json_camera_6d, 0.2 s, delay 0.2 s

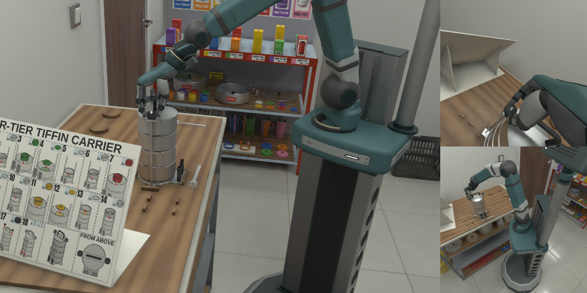R -182 -90 1222, -6 96 27, -100 -6 -2, 8, tips 6 31 123, 17 63 125, 7 45 63. Base. Camera 1620, 6 -89 -45
{"arm": {"position": [-0.182, -0.090, 1.222], "rotation": [0.005, 0.267, -0.964, -0.998, -0.059, -0.022], "gripper": 0.008, "thumb": [0.006, 0.031, 0.123], "index": [0.017, 0.063, 0.125], "middle": [0.007, 0.045, 0.063]}, "base": [0.000, 0.000, 0.000]}

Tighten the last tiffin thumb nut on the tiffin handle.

{"arm": {"position": [-0.181, -0.091, 1.225], "rotation": [0.001, 0.271, -0.963, -0.998, -0.060, -0.018], "gripper": 0.000, "thumb": [0.006, 0.030, 0.123], "index": [0.018, 0.064, 0.126], "middle": [0.007, 0.045, 0.063]}, "base": [0.000, 0.000, 0.000]}
